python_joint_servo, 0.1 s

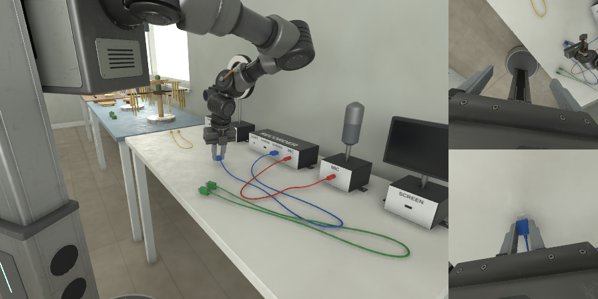R joints 75 37 -114 111 -49 -29 115, 450 -208 34, 19 15 -97, 64 -76 0, 21. L joints 158 7 -127 119 -33 47 -156, 381 73 483, 0 0 -100, 0 -100 0, 110. Torso joints 824. Base. Camera -382 -575 392, 87 36 -34, 38 -93 -1
right.servo_j([1.309, 0.649, -1.982, 1.939, -0.857, -0.514, 2.003])
right.gripper.move(0.021)
left.servo_j([2.749, 0.119, -2.212, 2.075, -0.582, 0.827, -2.715])
left.gripper.move(0.110)
torso.move(0.824)
base.move(0.000, 0.000, 0.000)

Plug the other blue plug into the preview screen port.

right.servo_j([1.376, 0.746, -1.978, 2.060, -0.927, -0.510, 2.117])
right.gripper.move(0.000)
left.servo_j([2.750, 0.116, -2.209, 2.074, -0.581, 0.828, -2.711])
